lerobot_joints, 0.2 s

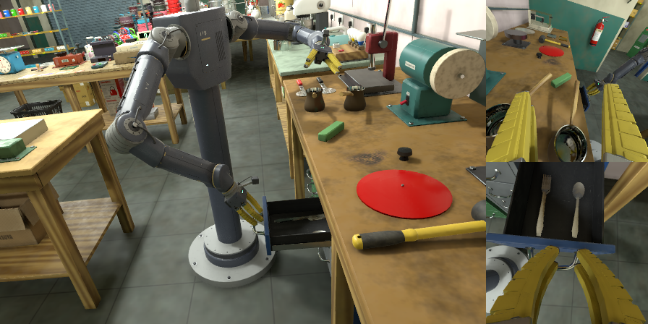R joints 44 59 -100 103 19 -30 -115, 462 -322 96, 46 30 -84, 55 -83 0, 29. L joints 36 75 -48 127 -68 26 -34, 500 232 531, 44 -85 -30, -79 -52 32, 110. Camera 1073 -1154 885, -54 70 -46, 82 56 -12
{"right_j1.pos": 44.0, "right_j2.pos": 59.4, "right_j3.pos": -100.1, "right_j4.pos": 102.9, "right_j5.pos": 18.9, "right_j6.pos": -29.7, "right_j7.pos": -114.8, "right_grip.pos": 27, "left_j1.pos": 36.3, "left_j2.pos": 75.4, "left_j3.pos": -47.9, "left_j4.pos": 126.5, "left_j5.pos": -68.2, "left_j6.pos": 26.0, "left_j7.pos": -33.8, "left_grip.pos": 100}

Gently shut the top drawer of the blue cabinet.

{"right_j1.pos": 31.4, "right_j2.pos": 60.3, "right_j3.pos": -91.2, "right_j4.pos": 100.8, "right_j5.pos": -5.5, "right_j6.pos": -23.6, "right_j7.pos": -101.1, "right_grip.pos": 26, "left_j1.pos": 36.4, "left_j2.pos": 75.4, "left_j3.pos": -48.0, "left_j4.pos": 126.5, "left_j5.pos": -68.2, "left_j6.pos": 26.0, "left_j7.pos": -33.7, "left_grip.pos": 100}
